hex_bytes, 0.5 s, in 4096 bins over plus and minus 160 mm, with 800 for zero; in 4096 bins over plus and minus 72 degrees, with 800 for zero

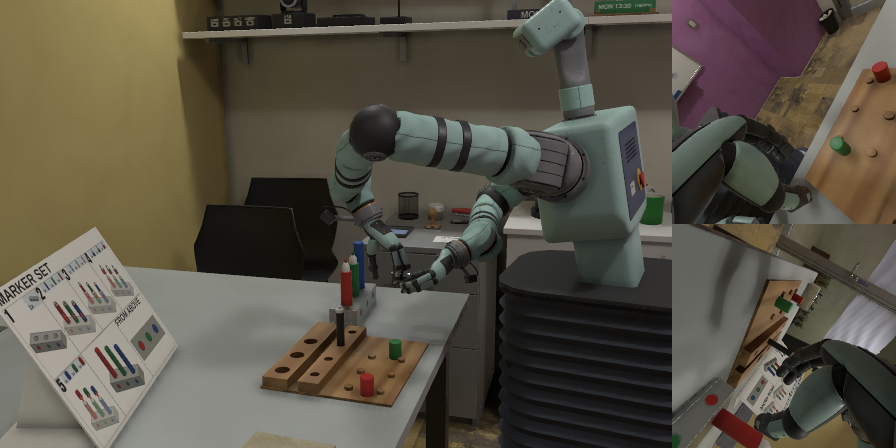R 140 514 1534, -92 34 18, -20 0 -98, 44, tips 13 11 104, 20 67 105, 6 68 105. L 88 458 1412, 0 100 2, -78 -1 63, 38, tips 13 -14 105, 21 -64 106, 5 -64 105. Base. Camera 610, -1 24 97, 100 3 0

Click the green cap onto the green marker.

80080480280080080073C800800800800800800800800800A2C57FB4D80281393288B800800800800800800800800800800800800
